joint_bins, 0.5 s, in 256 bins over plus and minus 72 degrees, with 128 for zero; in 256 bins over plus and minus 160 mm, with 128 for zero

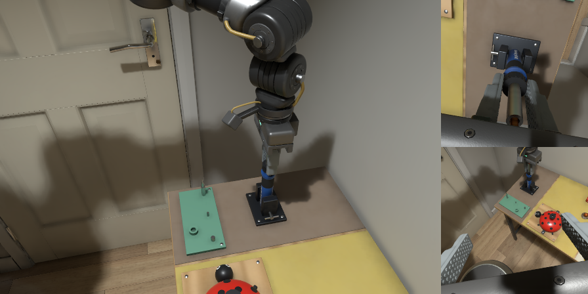R joints 105 32 -62 138 -65 2 -49, 396 -15 500, 24 73 -64, 96 -26 6, 110. L joints 87 34 -107 56 -73 8 138, 624 409 135, 0 0 -100, -42 91 0, 27. Torso joints 813. Camera 682 -83 586, -24 73 -64, 96 29 -3

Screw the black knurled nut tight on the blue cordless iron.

128 128 128 128 128 128 128 255 136 127 107 134 141 140 45 0 127
